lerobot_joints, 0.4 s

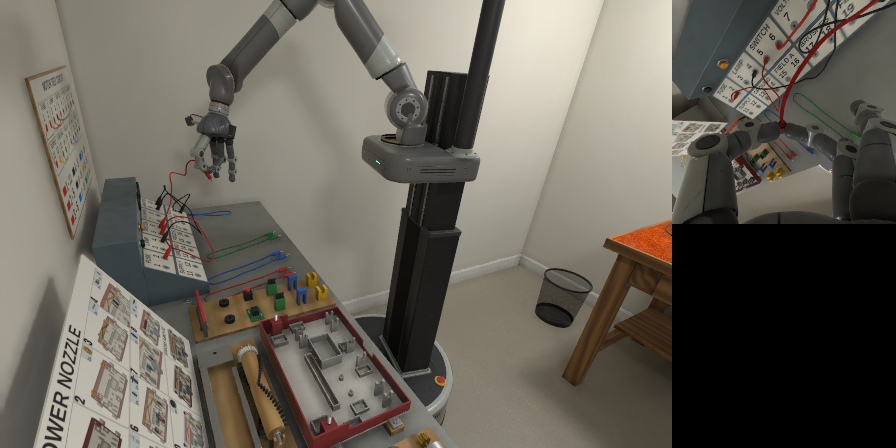R joints 18 33 4 103 17 43 76, 653 -69 270, 24 26 -94, -50 -80 -35, 4, tips 0 -17 158, 30 95 176, 0 11 161, -30 94 176. Torso joints 919. Base. Camera 566 1035 609, -26 -87 -43, -96 26 6
{"j1.pos": 17.6, "j2.pos": 33.3, "j3.pos": 3.5, "j4.pos": 103.2, "j5.pos": 16.6, "j6.pos": 42.6, "j7.pos": 75.5, "grip.pos": 3, "thumb_x.pos": 0.0, "thumb_y.pos": -16.5, "thumb_z.pos": 157.9, "index_x.pos": 30.3, "index_y.pos": 94.9, "index_z.pos": 176.1, "middle_x.pos": 0.0, "middle_y.pos": 10.7, "middle_z.pos": 160.7, "ring_x.pos": -30.3, "ring_y.pos": 94.3, "ring_z.pos": 176.4, "t1.pos": 918.9, "forward.pos": 0.0, "left.pos": 0.0, "turn_left.pos": 0.0}

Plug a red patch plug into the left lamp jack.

{"j1.pos": 11.4, "j2.pos": 31.3, "j3.pos": 5.5, "j4.pos": 110.6, "j5.pos": 33.3, "j6.pos": 20.4, "j7.pos": 89.0, "grip.pos": 0, "thumb_x.pos": 0.0, "thumb_y.pos": -3.1, "thumb_z.pos": 149.4, "index_x.pos": 30.3, "index_y.pos": 94.1, "index_z.pos": 176.3, "middle_x.pos": 0.0, "middle_y.pos": -11.3, "middle_z.pos": 145.7, "ring_x.pos": -30.3, "ring_y.pos": 94.0, "ring_z.pos": 176.5, "t1.pos": 918.9, "forward.pos": 0.1, "left.pos": 0.0, "turn_left.pos": 0.0}
